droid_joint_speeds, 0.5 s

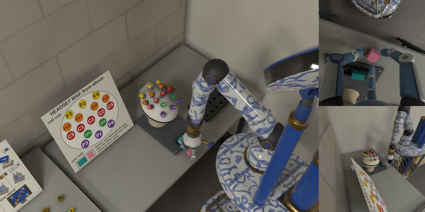R joints -20 46 4 131 -40 4 -24, 354 127 773, 0 0 -100, 6 100 0, 49, tips 0 -32 146, 28 16 146, -28 16 147. Torso joints 576. Base. Camera -300 816 2331, 49 -37 -79, -61 -79 -1

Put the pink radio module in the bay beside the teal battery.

[-0.03, 0.04, -0.03, -0.02, 0.00, -0.03, 0.01, 0.66, 0.000, 0.000, 0.000, 0.000, 0.000, 0.000, 0.000, 0.000, 0.000, 0.000, 0.000, 0.000, 0.000]
